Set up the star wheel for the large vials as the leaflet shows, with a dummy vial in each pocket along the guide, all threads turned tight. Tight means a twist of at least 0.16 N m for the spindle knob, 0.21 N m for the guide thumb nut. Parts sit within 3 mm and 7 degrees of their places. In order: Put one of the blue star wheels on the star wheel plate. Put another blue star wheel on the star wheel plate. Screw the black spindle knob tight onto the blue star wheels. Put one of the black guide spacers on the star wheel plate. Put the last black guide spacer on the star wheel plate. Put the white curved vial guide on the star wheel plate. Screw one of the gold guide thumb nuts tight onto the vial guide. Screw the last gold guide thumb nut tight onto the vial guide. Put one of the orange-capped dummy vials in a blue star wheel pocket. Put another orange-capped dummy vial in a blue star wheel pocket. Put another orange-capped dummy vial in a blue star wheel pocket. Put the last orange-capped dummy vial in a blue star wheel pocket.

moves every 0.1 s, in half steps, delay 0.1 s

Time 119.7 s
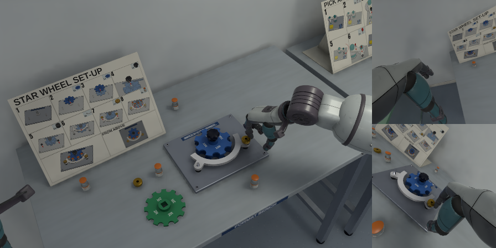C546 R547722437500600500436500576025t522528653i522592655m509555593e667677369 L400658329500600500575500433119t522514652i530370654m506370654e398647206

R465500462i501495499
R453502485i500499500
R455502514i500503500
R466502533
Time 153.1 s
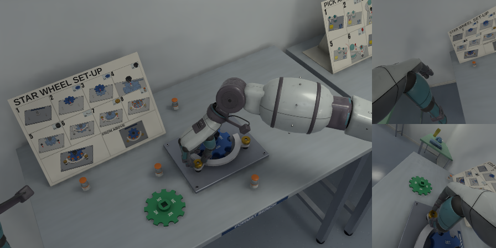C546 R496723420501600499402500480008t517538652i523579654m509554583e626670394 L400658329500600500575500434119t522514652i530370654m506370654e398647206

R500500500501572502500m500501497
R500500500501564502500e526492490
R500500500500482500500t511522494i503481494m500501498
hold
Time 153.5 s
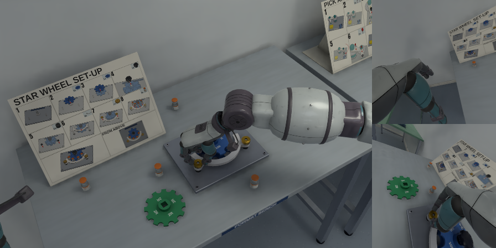C546 R496723420500600499403501523008t514538652i524579654m509555580e633669391 L399658329500600500575500434119t522514652i530370654m506370654e398647206

hold
hold
hold
R499502498500512500500t510522493m500501499
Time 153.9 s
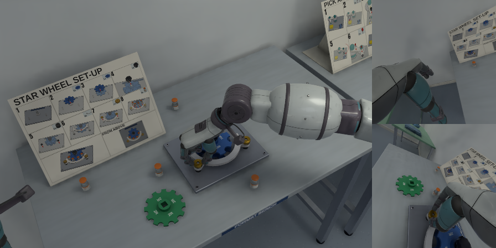C546 R496723420500600499400500505009t518538653i524579654m509555579e632669392 L400658329500600500575500433119t522514652i530370654m506370654e398647206

R499502498500524500500
R499500498500530500500
R500500500500530500500
R499500498500530500500
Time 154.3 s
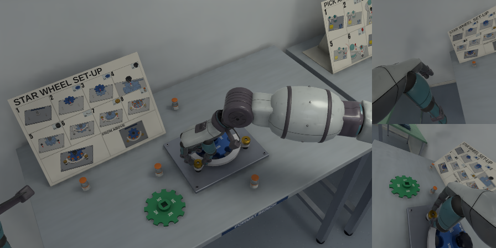C546 R496723420500600499402500521009t517538653i525579654m509556578e633669391 L400658329500600500575500434119t522514652i530370654m506370654e398647206

R499500498502528499500t514522493
R498500497502518499500
R497500495500508500500
hold
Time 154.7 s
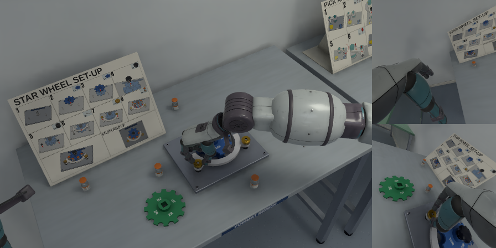C546 R497723421500600499407501536008t517539652i524578654m509556578e634669391 L400658329500600500575500433119t522514652i530370654m506370654e398647206

hold
R497500495500510500500t515522494i502482494
R497500495500518500500
R496500493500520500500
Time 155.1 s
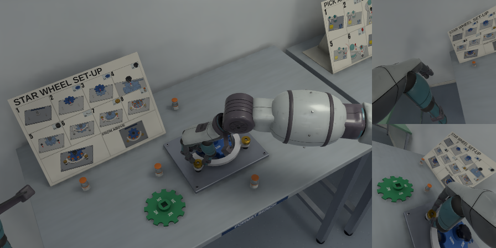C546 R497723421500600499408501540008t517539652i524578654m509556578e634669391 L400658329500600500575500434119t522514652i530370654m506370654e398647206

R496500493500520500500
R496500493500514500500t516522493
hold
hold
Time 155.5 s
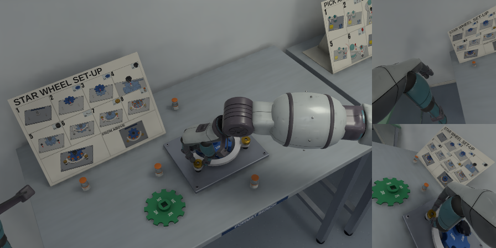C546 R497723421500600499413500549008t517539653i524578654m509556578e634669391 L400658329500600500575500434119t522514652i530370654m506370654e398647206

Rt512517495i501487496
R495498491t504506499i500495499
Rt500499500i500501500
R494494494
R490482494t503499500
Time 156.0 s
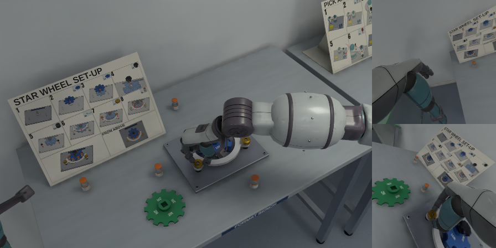C546 R496723420500600499413501550011t514537653i524580654m509556578e634669391 L399658329500600500575500434119t522514652i530370654m506370654e398647206

R482470496t502502500
R452464497500502500500t502500500i500502500
R423466492t502496500i499504500m500499505
R403476490501502497500t503496500m500499507e407474531
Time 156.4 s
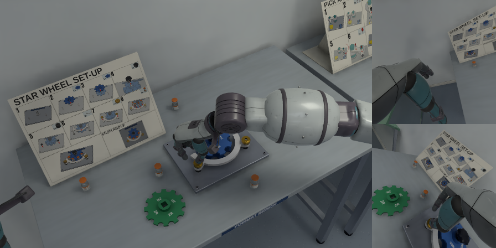C546 R489716419500600499414500550011t517536653i524580654m509556578e629668393 L400657329499600500575500434119t522514652i530370654m506370654e398647205

R397488488502504499500t503497500m500500507e402474525
R397492488t503499500m500500508e400480521
R397492488501502502500m500499507e400484517
R397492488501504502500e401486511
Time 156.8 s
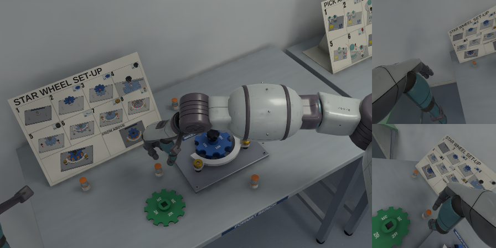C546 R467713417501600499415501552016t520533653i523583654m509555588e608663398 L399658329500600500575500434119t522514652i530370654m506370654e398646206

R396494489m500500503e399486508
R396494489503502501500
R397494488503502501500
R398492490
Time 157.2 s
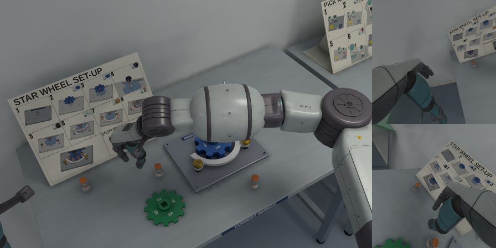C546 R444712414501600499416501554016t521533653i523584654m509554592e585660400 L399658329500600500575500434119t522514652i530370654m506370654e398647206

R398494490501504502500e397490488
R405496489e404486484
R413496491503504501500
R428502494
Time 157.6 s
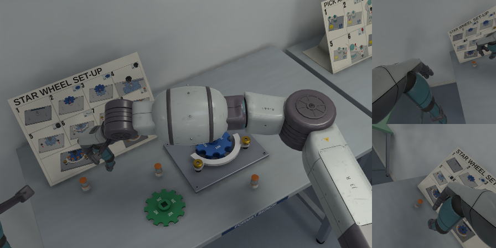C546 R423711412501600499417502556016t521533653i523584654m509554592e563657398 L399658329500600500575500434119t522514652i530370654m506370654e398646206

R444508494
R465514499502500503500
R482514501
R496510500
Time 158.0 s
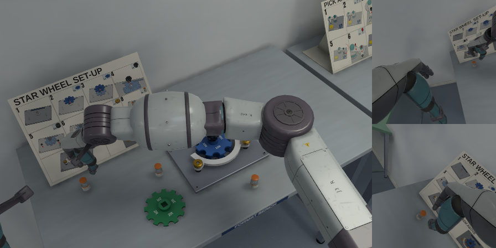C546 R412713411501600500417501556016t521533653i523584654m509554592e550658395 L399658329500600500575500434119t522514652i530370654m506370654e398647206

R500504500
hold
hold
hold
R492514493
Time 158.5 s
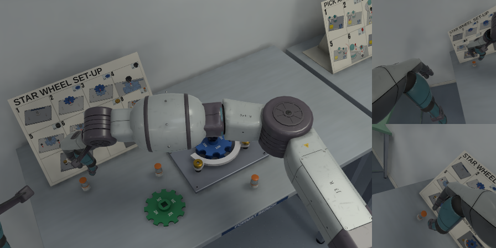C546 R412714411500600500417500556016t521533653i523584654m509554592e550659395 L399658329500600500575500434119t522514652i530370654m506370654e398647206

R484528488
R479538487
R480538488e481508495
R488534491
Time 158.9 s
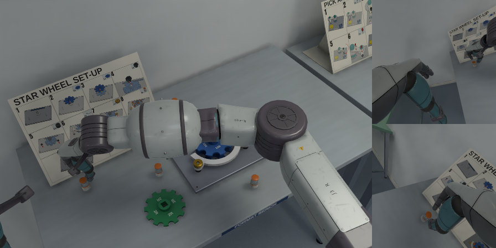C546 R408720408500600500417500556016t521533653i523584654m509554592e547662394 L399658329500600500575500434119t522514652i530370654m506370654e398647206

R496522497
R500514500t500504501i500497501
R501506502
Rt500504500i500496500
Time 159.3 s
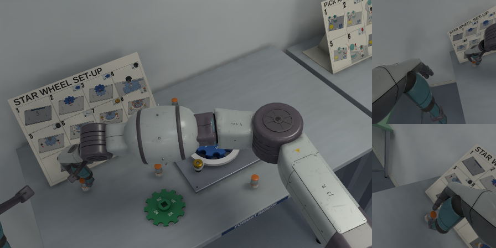C546 R407724408500600500417500556014t521534653i523582655m509554592e545663394 L400658329500600500575500434119t522514652i530370654m506370654e398647206

R500502500t500505500i500494500
Rt500505500i500494500
Ri501495500
Rt500503499
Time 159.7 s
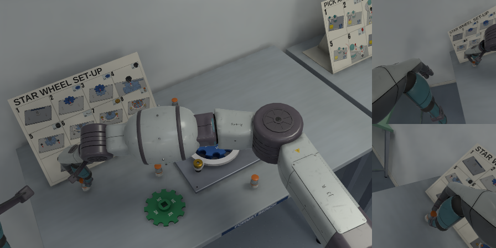C546 R407725408500600500417500556007t521539654i523577656m509554592e545663394 L399658329500600500575500434119t522514652i530370654m506370654e398647206

Rt501508497i502491497m500500498
Rt501514495i502486495m500499496
Rt501515495i502485494
Ri502485495m500500496
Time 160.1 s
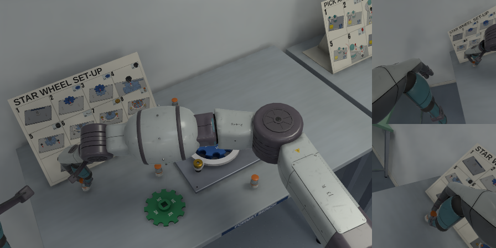C546 R407725408500600500417500556005t521540653i524576655m509554590e545663394 L399658329500600500575500434119t522514652i530370654m506370654e398647206

Rt502515496m500500496
Rm500500496
Rm500500496
R500498500
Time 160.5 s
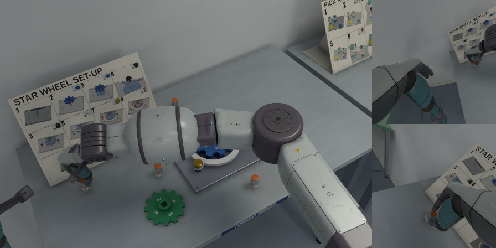C546 R407725408500600500417500556004t521540653i524576655m509554585e545663394 L399658329500600500575500434119t522514652i530370654m506370654e398647206

R504482500m500500496
R514464501
R539454501500504500500
R567454502500510500500m500501498
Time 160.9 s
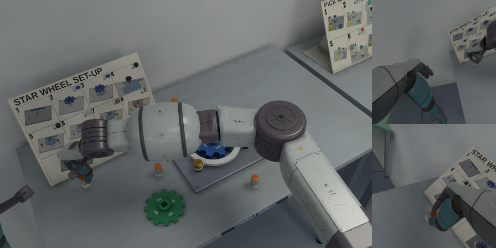C546 R410720408500600500418500557004t521540653i524576655m509554581e547662394 L399658329500600500575500434119t522514652i530370654m506370654e398647206

R588462502500516500500e576472517
R599472502499520498500e582472516
R605480504499522498500
R603484505499520498500
